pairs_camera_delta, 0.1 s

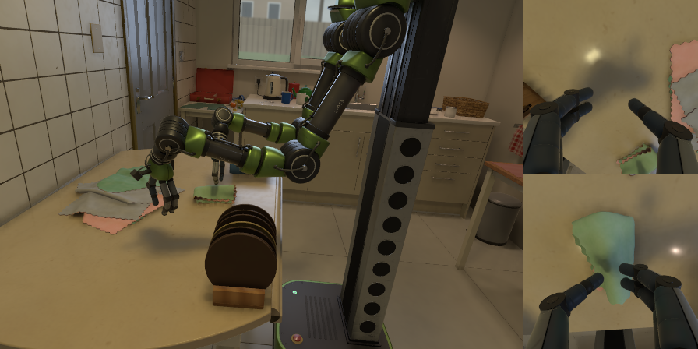R -173 19 1254, -7 93 36, 6 -36 93, 21, tips 0 -18 143, 12 20 146, -12 21 145. L -290 88 933, -7 93 36, -72 -30 62, 50, tips 0 34 145, 12 -33 147, -12 -33 147. Base. Camera 1342, 6 -93 -36

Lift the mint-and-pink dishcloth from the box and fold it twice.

R: position x=+0 y=+2 z=+1 grip=+12 thumb thumb_x=+0 thumb_y=-7 thumb_z=+2 index index_x=+0 index_y=+5 index_z=+1 middle middle_x=+0 middle_y=+4 middle_z=+2 | L: position x=+0 y=+0 z=+0 grip=+1 thumb thumb_x=+0 thumb_y=+0 thumb_z=+0 index index_x=+0 index_y=+0 index_z=+0 middle middle_x=+0 middle_y=-1 middle_z=+1
